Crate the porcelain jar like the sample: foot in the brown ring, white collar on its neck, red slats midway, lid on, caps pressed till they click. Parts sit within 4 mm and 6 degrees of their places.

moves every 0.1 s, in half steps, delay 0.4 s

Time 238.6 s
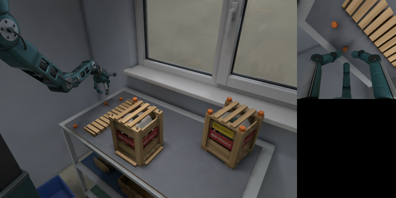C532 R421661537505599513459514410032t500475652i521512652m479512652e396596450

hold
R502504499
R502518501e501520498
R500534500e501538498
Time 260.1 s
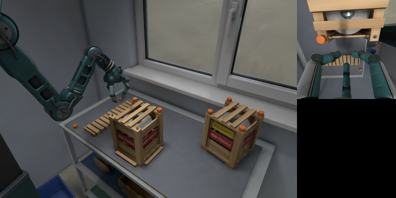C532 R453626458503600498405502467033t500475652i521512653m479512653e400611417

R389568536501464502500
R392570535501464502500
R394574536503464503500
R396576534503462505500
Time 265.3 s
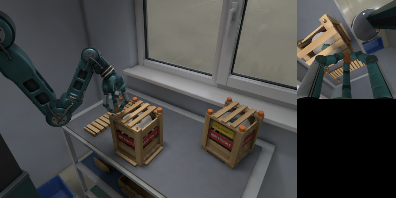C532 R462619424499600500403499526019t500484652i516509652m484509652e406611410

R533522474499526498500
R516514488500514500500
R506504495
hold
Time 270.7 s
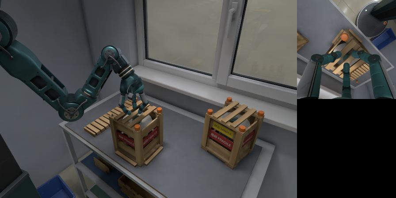C532 R478617423503600502410502543033t500476652i521512653m478512653e417606413

R468512622504464495500
R468514624504464495500
R468518622504464495500
R468518622504464493500
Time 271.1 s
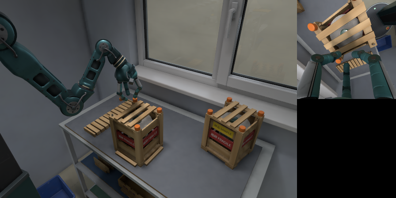C532 R471616448506600505401505515033t500476652i521512653m478512653e413606421

R468520622506466493500
R468522622504466493500
R469524620504466493500
R469524620504464493500
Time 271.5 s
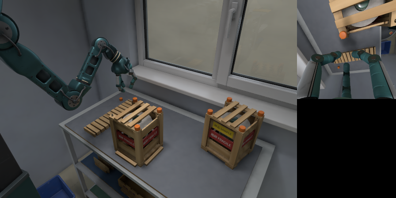C532 R465618474508599508401509489033t500476652i521512653m478512653e410605429

R469526620504464493500
R469528620504464493500
R469532620505464491500
R470534616503462490500
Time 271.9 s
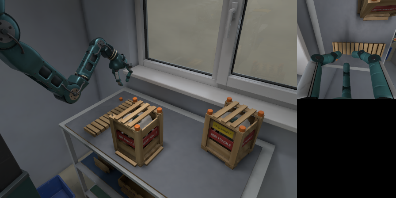C532 R457623502510599513409515462033t500476652i521512653m478512653e406601440

R472538611503462490500
R474540603505462491500
R477542585505464491500
R483540566504468493500
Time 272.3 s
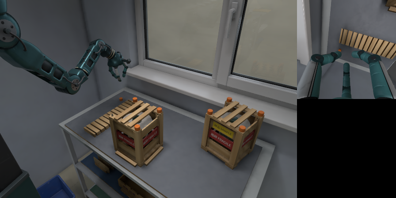C532 R451629525512598516420519443033t500476652i521512653m478512653e405596448

R489536545504476493500
R496528528504482495500
R500518513
hold
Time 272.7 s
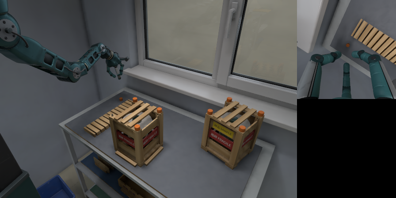C532 R445637546513597521440524424033t500476652i521512653m478512653e405587458

hold
hold
hold
hold
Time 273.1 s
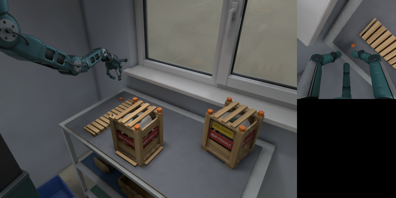C532 R443642553513596524452527417033t500476652i521512653m478512653e406582463

R500508500e500508500
R500520500e498520499
R500536500e498536499
R500548500e500544500
R500558500e499544502
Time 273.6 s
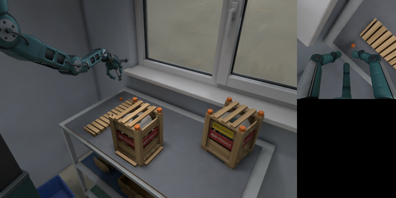C532 R443643553513596524452527417033t500476652i521512653m478512653e406582463

R500554500e499542502
R500546500e500542500
R500540500e500544500
R500540500e500544500
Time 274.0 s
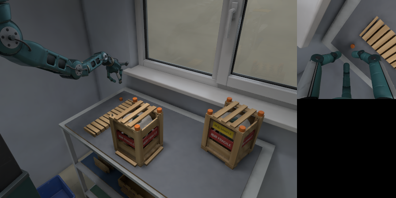C532 R443650553513596524452527417033t500476652i521512653m478512653e406589463

R500544500e500544500
R500544500e500544500
R500544500e500544500
R500542500e500544500
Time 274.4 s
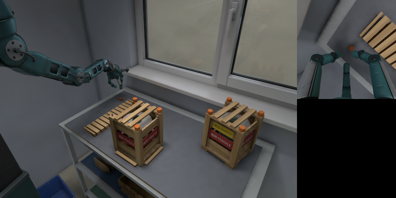C532 R443660553513596524452527417033t500476652i521512653m478512653e406597463

R500540500e498546499
R500528500e499546498
R500514500e499528498
hold
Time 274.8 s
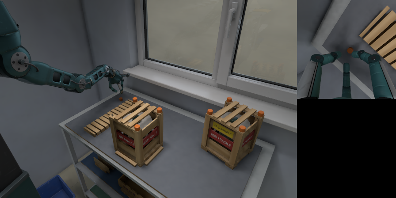C532 R443670553513596524452527417033t500476652i521512653m478512653e406609463

hold
hold
hold
R500514500
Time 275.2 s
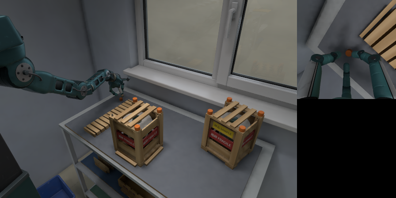C532 R443675553513596524452527417033t500476652i521512653m478512653e406615462

R502528501501498498500
R502534501
R501532502t500502500i497498500m503498500
R501528502t500508500i495497500m505497500
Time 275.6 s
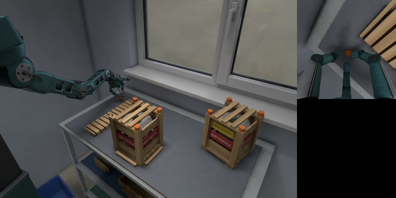C532 R443675553513596524452527417033t500476652i521512653m478512653e406615463

R500524500t500507500
R500514500i495497500m505497500
Rt500504500i495497500m505497500
Rt500503499i496498498m504497498
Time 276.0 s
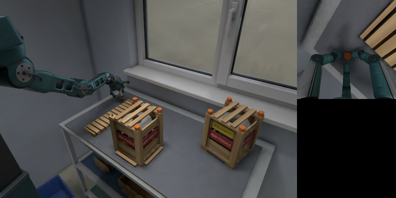C532 R443681553514596524452528417032t500476652i521512653m479512653e406612464

Rt500506497i492495495m509495495
Rt500509495i488493492m513493492
Rm512493493
Ri489493494
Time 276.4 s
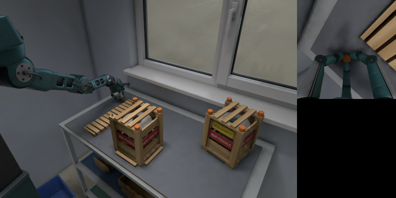C532 R443684553514596525453528417020t500483653i516509654m483510654e407609467

hold
hold
R500494500e499490502
R500480500e499476502
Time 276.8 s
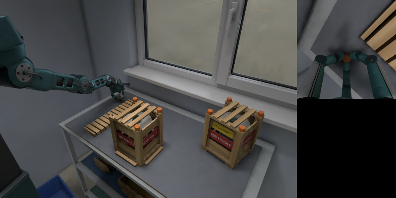C532 R443684553514596524453528417018t500484652i515509652m484509652e407609467

R500464500e499462502
R501452498e499460498
R501442498e496466491
R501444498e498466493
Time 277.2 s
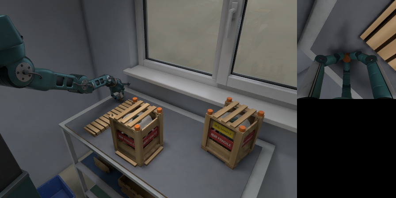C532 R443684553514596524452528417018t500484652i515509652m484509652e407609467

R500448500e499460498
R500456500e500456500
R500458500e499456502
R498458499e500456500
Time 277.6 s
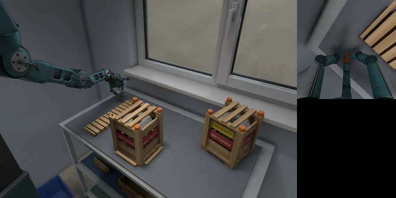C532 R444672553514596525452528417018t500484652i515509652m484509652e407599465

R498456499e499454502
R500454500e500454500
R500454500e500456500
R500460500e501450504
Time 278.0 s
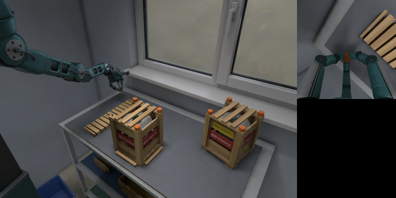C532 R444664553514596524452528417018t500484652i515509652m484509652e407592465

R501476498e503444511
R500490500i490493495m511493494e504466509
R500498500
hold
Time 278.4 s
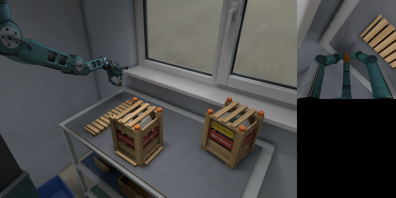C532 R443654553514596524452528417018t500484652i515509652m484509652e407583465

hold
R500496500500502500500
R503480490498508499500
R504464480496514499500i490493495m511492494
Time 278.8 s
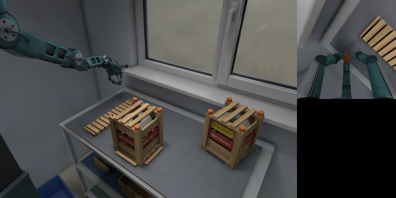C532 R443652553514596524453528417018t500484652i515509652m484509652e407576467

R503454468496520501500i490493495m511492494
R505450447498524501500i490493495m511492494
R506450431499526502500i490493495m511492494
R505452412499528502500i490493495m511492494
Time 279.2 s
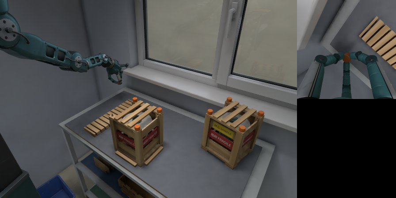C532 R444650552515596523449527418018t500484652i515509652m484509652e407579465

R506454400498530501500i490492495m511492494
R507460390498530501500i490492495m511492494
R508464388498530501500i490492494m510492494
R508468386498528499500i490492494m510492494
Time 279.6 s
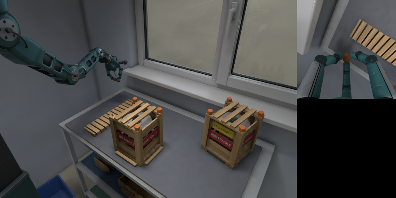C532 R445639540517596520436526428018t500484652i515509652m485509652e403591455

R508472386496528499500i490492494m511492494
R508476386496528499500i490492495m511492494
R508476386498528499500i490492495m511492494
R509478384498528499500i490492495m510492494
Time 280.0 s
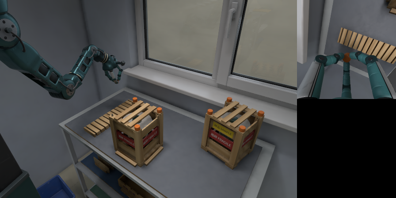C532 R446631518520597516422525443018t500484652i515509652m484509652e400601442

R507480383498530499500i490492494m510492494
R507480383498530499500i490492494m510492494
R509482384498530499500i490492494m510492494
R509484384497530497500i490492494m510492494
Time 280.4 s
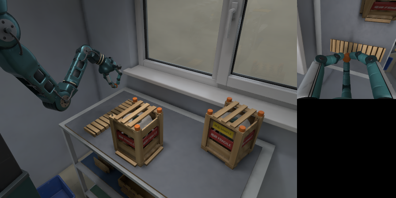C532 R448626494523597511413526459018t500484652i515509652m485509652e397608429

R509488384497530497500i491492495m510492494
R507492385499532496500i491492495m510492494
R508496388499534496500i491492495m510492494
R507502398497534495500i491492494m510492494
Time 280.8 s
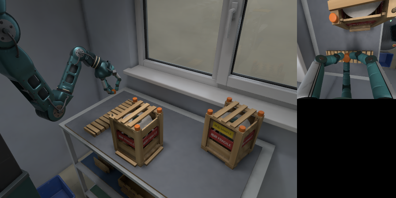C532 R449622470526596506406526478018t500484652i515509652m484509652e394611418

R507508412499532498500i490492494m510492494
R505514435499526498500i490492494m510492494
R505518456499520498500i491492495m510492494
R502514478499512498500i491492495m510492494
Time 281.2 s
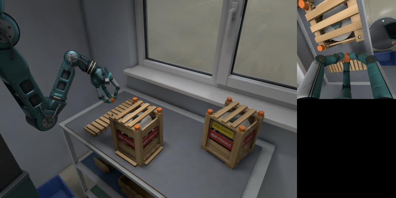C532 R451620446529596500404529499018t500484652i515509652m484509652e389613407

R500506492i491492495m510492494
Ri491492494m510491494
R500500500i491492494m510491494
Ri491492494m510491494
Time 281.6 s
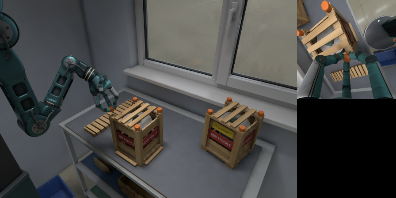C532 R452623433530595495406530516018t500484652i515509652m484509652e384614400

R500504500498500499500i491492495m510491494
R501508498497500497500i491492495m510491494
R501512498497500495500i491492495m510491494
R500514500i491492495m510491494
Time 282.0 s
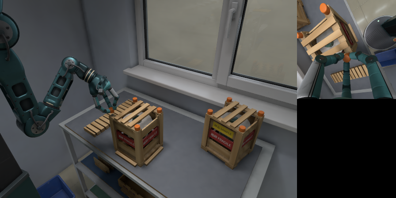C532 R451623433530595495406531517018t500484652i515509652m485509652e384614399

R500514500i491492495m510491494
R500514500i491492495m510491494
Ri491492495m510491494
Ri491492495m510491494
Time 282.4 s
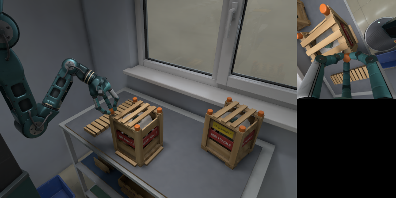C532 R452625433532594493407533516018t500484651i515509652m485509652e383614397

R500500500i491492495m510491494
Ri491492495m510491494
Ri491492495m510491494
R500506500i491492495m510491494
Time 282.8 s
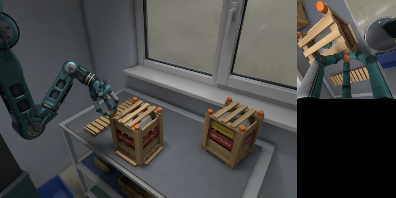C532 R452627433532594493407533516018t500484651i515509652m485509652e381614396

R500512500i491492495m510491494
R500514500i491492495m510491494
R500514500i491492495m510491494
R500514500i491492495m510491494
R500516500i491492495m510491494
Ri491492495m510491494
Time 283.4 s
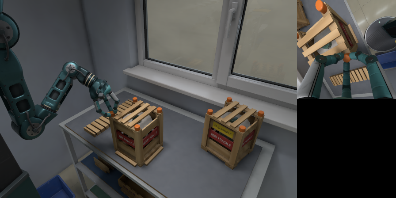C532 R452629433532594493407533516018t500484651i515509652m485509652e381614395

R501514498i492492495m509491494
Ri492492496m509491495
Ri492492496m509491495
Ri492492496m510491495
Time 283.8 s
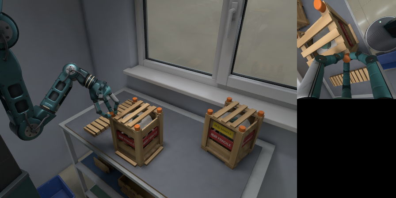C532 R452630433533594493407534516018t500483651i515509651m485509652e380614395

R500510500i492492496m509491495
R500504500i492492496m509491495
R500498500i492492496m509491495
R500492500i492492496m509491495
R500492500t500509496i492491495m510491494
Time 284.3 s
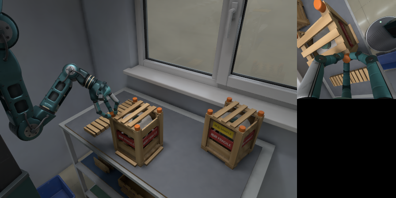C532 R452630433533594493407534516018t500483651i515509651m484509651e380614394

Ri491491494m510491494
Ri491491494m510491494
Rt500507497i491491494m510491494
Rt500505498i492493495m509492495
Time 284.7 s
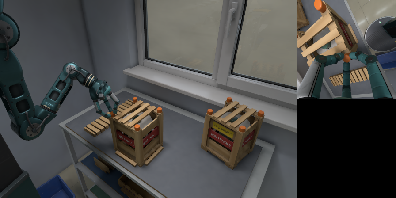C532 R452629433532594493407533516018t500485651i516509652m484509652e381614395

R501498498t500501499i497497498m504497498
R501502498t500499500i501500500m499500500
R501504498t500498500i501501500
Rt500497501i502501500m499501500
Rt500496501i502501500m498501500
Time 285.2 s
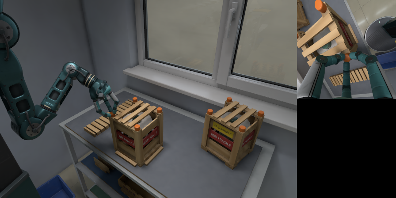C532 R451629433532594493407533516016t500487650i516509652m484509652e381614395

Rt500495501i503502500m497501500
Ri502501500
Rt500497500
R499498502t500497501i501501500
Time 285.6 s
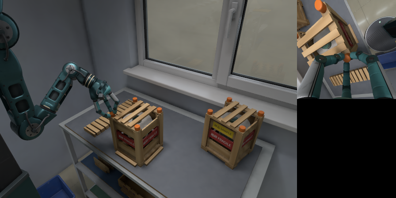C532 R452629433533594493407533516021t500485650i517510652m482510652e381614395

R497482503501498502500t500491501i506504500m494503500
R493462508501494504500t500486501i511506500m490506500
R478462531499484512500t500482501i515508500m486508500
R460478559496472520500t500485500i513508500m487508500
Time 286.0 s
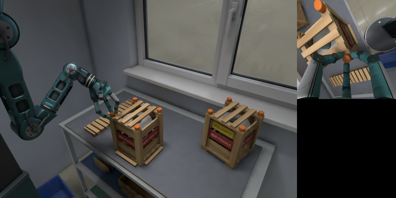C532 R452629432532594493407533516027t500480651i519511652m480512652e381614395

R444496577497466524500t500490500
R437510586499464525500
R435518585500466523500
R437520581500468521500
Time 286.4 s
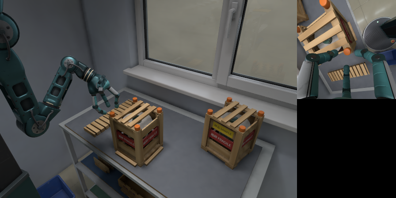C532 R448623437527596495404528509056t500463652i531518652m469518653e384614399

R443518573501472519500
R452516563502478515500
R462514551502482513500
R469512541501486511500
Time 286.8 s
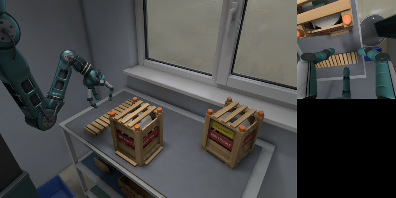C532 R433626456511599498402510481070t500457652i537522652m463522652e389613408

R483508524502490507500
R493502510
hold
hold
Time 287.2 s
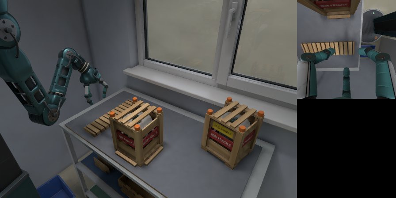C532 R425628466502600500405502469070t500457652i537522652m463522652e389613412

hold
hold
hold
hold
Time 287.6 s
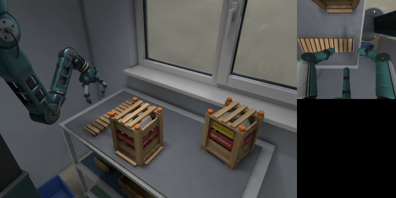C532 R423629469500600500406501466070t500457652i537522652m463522652e389612414

hold
hold
hold
hold
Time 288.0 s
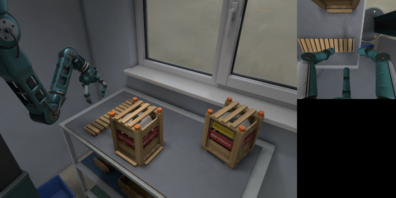C532 R424629469500600500406501466070t500457652i537522652m463522652e389612414

hold
hold
hold
hold
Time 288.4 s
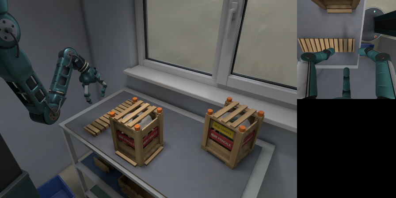C532 R424629469500600500406501466070t500457652i537522652m463522652e389612414

done
